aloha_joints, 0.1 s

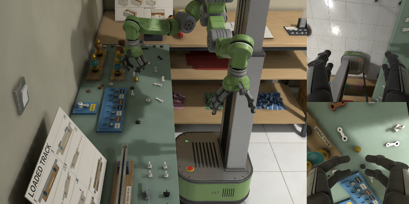R joints -30 -1 40 67 130 135 9, 455 20 73, -1 0 -100, -88 48 1, 32, tips 18 -24 131, 18 24 131, -18 24 130, -18 -24 130. L joints 94 -31 92 56 111 158 -159, 54 566 209, 0 0 -100, 100 7 0, 126, tips 18 74 147, 18 -74 147, -18 -74 147, -18 74 147. Torso joints 747. Base. Camera 348 1728 1016, 0 -83 -56, -100 0 -1
[1.646, -0.537, 1.600, 0.970, 1.945, 2.758, -2.779, 1.00, 0.018, 0.074, 0.147, 0.018, -0.074, 0.147, -0.018, -0.074, 0.147, -0.018, 0.074, 0.147, -0.520, -0.022, 0.703, 1.164, 2.276, 2.349, 0.149, 0.25, 0.018, -0.024, 0.131, 0.018, 0.024, 0.131, -0.018, 0.024, 0.130, -0.018, -0.024, 0.130, 0.747, 0.000, 0.000, 0.000]

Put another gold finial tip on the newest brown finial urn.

[1.646, -0.537, 1.600, 0.970, 1.945, 2.758, -2.778, 1.00, 0.018, 0.074, 0.147, 0.018, -0.074, 0.147, -0.018, -0.074, 0.147, -0.018, 0.074, 0.147, -0.520, 0.009, 0.611, 1.159, 2.353, 2.234, 0.226, 0.25, 0.018, -0.023, 0.130, 0.018, 0.024, 0.130, -0.018, 0.024, 0.130, -0.018, -0.024, 0.130, 0.747, 0.000, 0.000, 0.000]
